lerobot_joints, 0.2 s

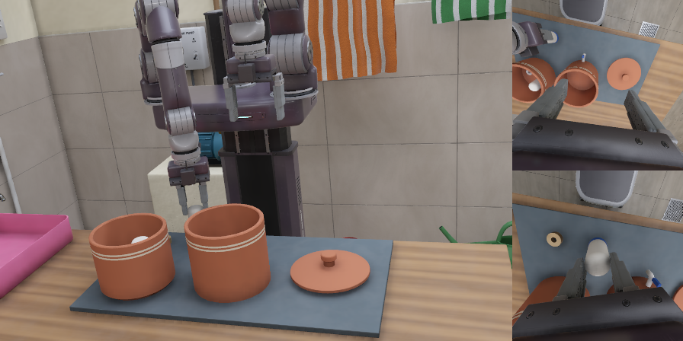R joints -31 33 34 101 2 12 10, 346 -15 114, -1 0 -100, -34 94 0, 40. L joints 0 2 19 108 0 51 0, 390 187 359, 1 0 -100, 0 100 0, 94. Torso joints 808. Base. Camera 1516 558 663, -89 -31 -34, -28 95 -11
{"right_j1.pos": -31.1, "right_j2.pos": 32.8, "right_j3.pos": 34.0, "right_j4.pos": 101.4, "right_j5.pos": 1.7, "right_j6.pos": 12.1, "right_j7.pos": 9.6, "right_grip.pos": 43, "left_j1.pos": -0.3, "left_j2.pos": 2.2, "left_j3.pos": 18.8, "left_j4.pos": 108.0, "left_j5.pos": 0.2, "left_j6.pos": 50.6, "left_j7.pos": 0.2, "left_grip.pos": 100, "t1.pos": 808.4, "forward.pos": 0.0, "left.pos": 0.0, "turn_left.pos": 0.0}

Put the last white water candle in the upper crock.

{"right_j1.pos": -31.3, "right_j2.pos": 32.1, "right_j3.pos": 33.5, "right_j4.pos": 101.9, "right_j5.pos": -0.3, "right_j6.pos": 13.2, "right_j7.pos": 11.7, "right_grip.pos": 32, "left_j1.pos": -0.3, "left_j2.pos": 2.1, "left_j3.pos": 18.8, "left_j4.pos": 108.0, "left_j5.pos": 0.2, "left_j6.pos": 50.6, "left_j7.pos": 0.2, "left_grip.pos": 100, "t1.pos": 808.4, "forward.pos": 0.1, "left.pos": 0.0, "turn_left.pos": 0.0}
